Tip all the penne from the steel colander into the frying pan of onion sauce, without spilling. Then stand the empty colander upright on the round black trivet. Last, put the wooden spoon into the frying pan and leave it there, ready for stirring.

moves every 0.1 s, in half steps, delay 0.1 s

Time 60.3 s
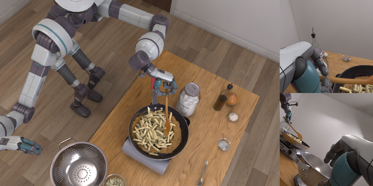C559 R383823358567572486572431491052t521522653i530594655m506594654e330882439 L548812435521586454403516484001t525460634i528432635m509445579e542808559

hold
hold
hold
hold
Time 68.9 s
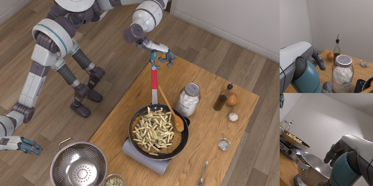C559 R383823358567573486572431491052t521522653i530594655m506594654e330882439 L543793466525585454405512471013t525465635i527415637m508448594e544766589

Lt500493501i502508502m500496510
Lt499497502i501508502m500495510
Lt498500504i500508502m500494510
Lt499502505i500508501m499494510
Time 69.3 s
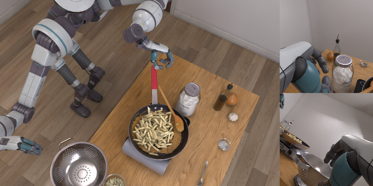C559 R383823358567573486572431491052t521522653i530594655m506594654e330882439 L543794466525586454405512471000t526453637i530424640m508442608e544766589

Lt499503506i500508501m499493509
Lt499503506i500504502m500494508
Lt499503505i500500503m500496507
Lt499503504i500498504m500498506
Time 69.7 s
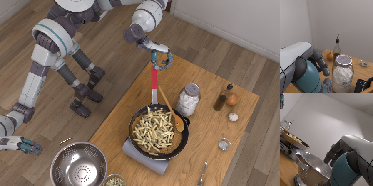C559 R383823358567573486572431491052t521522653i530594655m506594654e330882439 L543794466525586454405512471004t524457644i530432643m507434620e544766589

Lt499502503i500497503m500499505
Lt500502502i500497503m500499504
Lt500506504i500490506m500497506
Lt499522506i500473510m499486515
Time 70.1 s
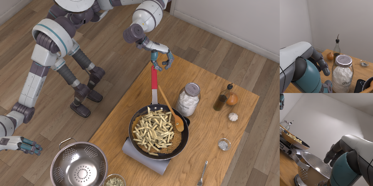C559 R383823358567573486572431491052t521522653i530594655m506594654e330882439 L543794466525586454405512471009t523460649i530428647m507432627e544766589

Lt498538505i500458508m499467524
Lt499543501i500459502m499455522
Li500469497m499456512
Lt500518497m500470503
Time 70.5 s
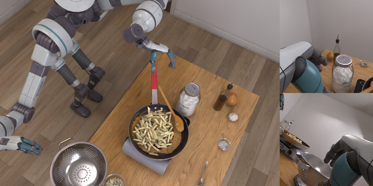C559 R383823358567573486572431491052t521522653i530594655m506594654e330882439 L543794466525586454405512471105t522506654i530377655m506385655e544766589

hold
Lm500494499
hold
Lt500494501i500504501m500501500
L501502496t500490501i500507501m500506500
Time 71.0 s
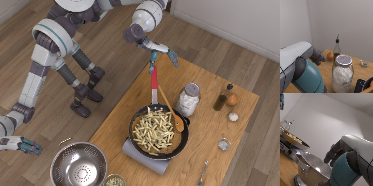C559 R383823358567573486572431491052t521522653i530594655m506594654e330882439 L543794466525586454405512471119t522514652i530370654m506370654e544766589

L500504492503498500500t500488501i500510501m500509500
L499508483507496501500t500489500i500510500m500510500e489484476
L501510476511496502500t499490500i500510500m500510500e482472467
L501514470516496501500t499490500i500510500m500511500e475462457
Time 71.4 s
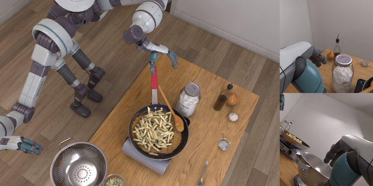C559 R383823358567573486572431491052t521522653i530594655m506594654e330882439 L543794465525587457405512470100t522501653i530382655m506379654e543764586

L500516467517494502500t500489500i500510500m500511500e474470448
L502516466517492502500t500489500i500510500m500511500e476480444
L502518466517494502500t500489500i500510500m500511500e473478444
L502518466517494502500t500490500i500511500m500511500e466468446
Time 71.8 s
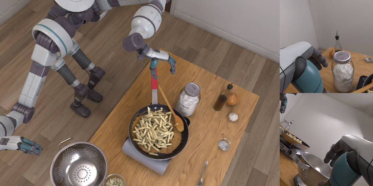C559 R383823358567573486572431491052t521522653i530594655m506594654e330882439 L543798459525591468406514467073t521487653i530395655m506393654e538759576

L502516466517494502500t500491500i500511500m500511500e466474443
L502516466517492502500t500492500i500511500m500511500
L502516466517494502500t500492500i500511500m500511500
L503520465517494502500t500492500i500506500m500505500
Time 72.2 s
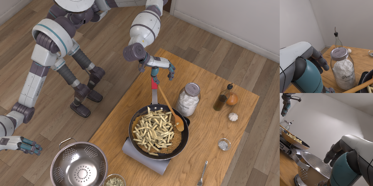C559 R383823358567573486572431491052t521522653i530594655m506594654e330882439 L543801452524595481408516465048t521476653i530409655m506407654e532754564

L503520467516494501500t500498500i500504500m500505500
L502518466516494501500t500497500m500504500
L502518466517494502500t500499500i500503500m500501500e466506437
L500520465517494502500t501492498i500506498m500502499e458500436
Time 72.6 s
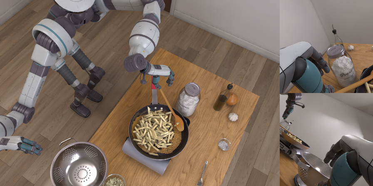C559 R383823358567573486572431491052t521522653i530594655m506594654e330882439 L544805446523597494409519463035t521470653i530416655m506415654e526756552

L502520466516494501500t500498500i500500499m500501500e466516437
L503518470514494500500i500498500e476534441
L505522474513494501500e480536454
L507526481508496500500t500501500
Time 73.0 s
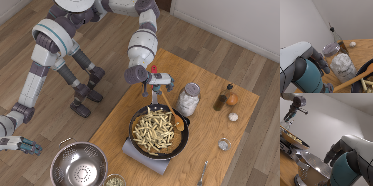C559 R383823358567573486572431491052t521522653i530594655m506594654e330882439 L544809439521597507411522461029t521467653i530418654m506416654e519760539

L507528487
L507528493501500499500
L508530494
L507530496
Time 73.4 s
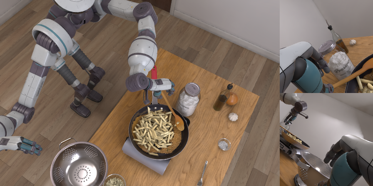C559 R383823358567573486572431491052t521522653i530594655m506594654e330882439 L545815436521597511411524460031t521468653i530417654m506416654e517765534

L507524496
L504516498
L501510499
hold
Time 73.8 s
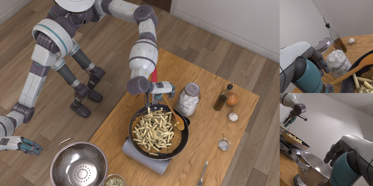C559 R383823358567573486572431491052t521522653i530594655m506594654e330882439 L547820436521597511411524461031t521468653i530417654m506416654e518768533

L501502499
hold
hold
hold
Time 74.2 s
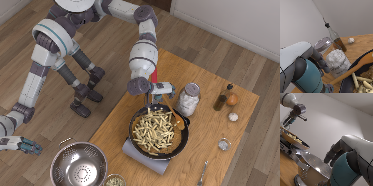C559 R383823358567573486572431491052t521522653i530594655m506594654e330882439 L547821435521597511411524461031t521468653i530417654m506416654e518768533

hold
hold
hold
hold
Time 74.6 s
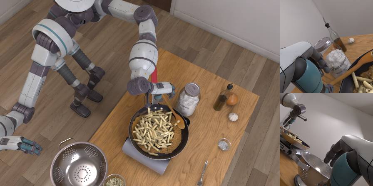C559 R383823358567573486572431491052t521522653i530594655m506594654e330882439 L547821435521597511411524461031t521468653i530417654m506416654e518768533

hold
hold
hold
hold
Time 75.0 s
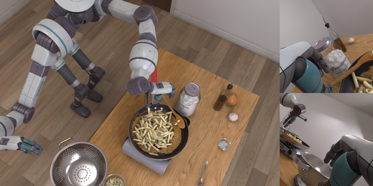C559 R383823358567573486572431491052t521522653i530594655m506594654e330882439 L547821435521597511411524461031t521468653i530417654m506416654e518768533

hold
hold
hold
hold
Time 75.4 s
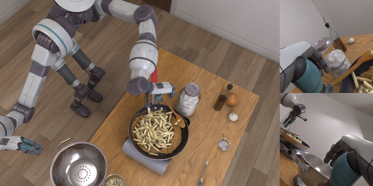C559 R383823358567573486572431491052t521522653i530594655m506594654e330882439 L547821435521597511411524461031t521468653i530417654m506416654e518768533

hold
hold
hold
hold
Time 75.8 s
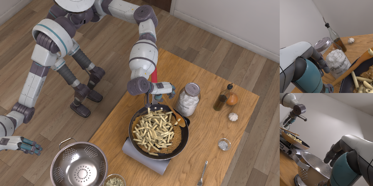C559 R383823358567573486572431491052t521522653i530594655m506594654e330882439 L547821435521597511411524461031t521468653i530417654m506416654e518768533

hold
hold
hold
hold
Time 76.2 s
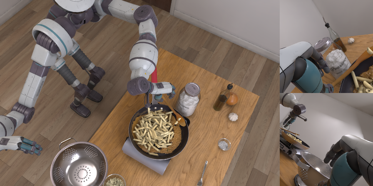C559 R383823358567573486572431491052t521522653i530594655m506594654e330882439 L547821435521597511411524461031t521468653i530417654m506416654e518768533

hold
hold
hold
hold
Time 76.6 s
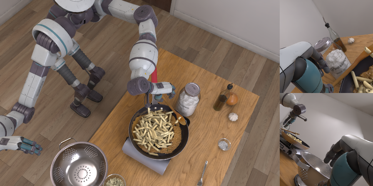C559 R383823358567573486572431491052t521522653i530594655m506594654e330882439 L547821435521597511411524461031t521468653i530417654m506416654e518768533

hold
hold
hold
hold
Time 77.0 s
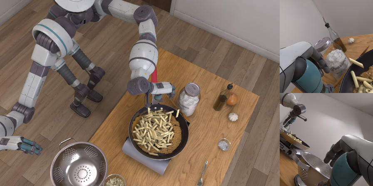C559 R383823358567573486572431491052t521522653i530594655m506594654e330882439 L547821435521597511411524461031t521468653i530417654m506416654e518768533

hold
hold
hold
hold
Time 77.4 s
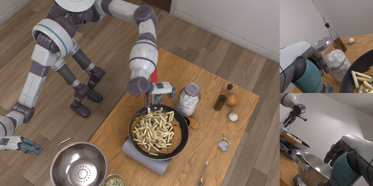C559 R383823358567573486572431491052t521522653i530594655m506594654e330882439 L547821435521597511411524461031t521468653i530417654m506416654e518768533

hold
hold
hold
hold
